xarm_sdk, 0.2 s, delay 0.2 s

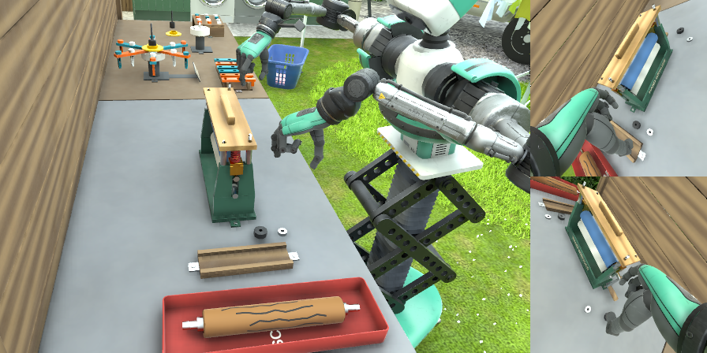R 476 -222 212, 1 1 -100, 82 57 2, 40, tips 16 10 116, 15 86 121, 6 43 74, -10 40 66, -22 39 60. L 475 232 212, 1 -1 -100, -83 56 -1, 45, tips 15 -5 123, 15 -86 121, 6 -44 74, -10 -41 66, -21 -39 60. Base. Camera 741 958 664, -23 -80 -55, -97 22 8
right.set_servo_cartesian([475.5, -221.9, 211.9, 179.0, -0.1, 124.8])
right.set_gripper_position(351)
right.move_thumb(15.6, 10.0, 116.4)
right.move_index(14.8, 85.9, 121.2)
right.move_middle(6.1, 43.4, 74.3)
right.move_ring(-9.9, 39.6, 66.1)
right.move_little(-21.6, 38.8, 59.9)
left.set_servo_cartesian([474.7, 232.5, 211.7, -179.3, 0.1, -124.2])
left.set_gripper_position(399)
left.move_thumb(15.3, -4.8, 122.8)
left.move_index(15.3, -86.0, 121.0)
left.move_middle(6.3, -43.7, 74.3)
left.move_ring(-9.5, -40.5, 66.3)
left.move_little(-21.2, -39.4, 59.9)
base.move(0.0, 0.0, 0.0)

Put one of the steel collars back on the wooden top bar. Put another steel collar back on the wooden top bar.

right.set_servo_cartesian([479.3, -223.0, 114.4, 177.6, -0.1, 124.4])
right.set_gripper_position(196)
right.move_thumb(16.2, 20.0, 106.7)
right.move_index(16.0, 75.1, 107.6)
right.move_middle(6.2, 43.4, 73.9)
right.move_ring(-10.0, 39.7, 66.0)
right.move_little(-21.0, 39.1, 60.6)
left.set_servo_cartesian([477.7, 233.2, 114.3, -178.1, 0.0, -124.1])
left.set_gripper_position(202)
left.move_thumb(16.8, -23.2, 106.9)
left.move_index(16.2, -74.6, 107.6)
left.move_middle(6.4, -43.2, 74.8)
left.move_ring(-9.5, -40.6, 66.2)
left.move_little(-21.0, -39.4, 59.9)
base.move(-0.1, -0.1, 0.0)
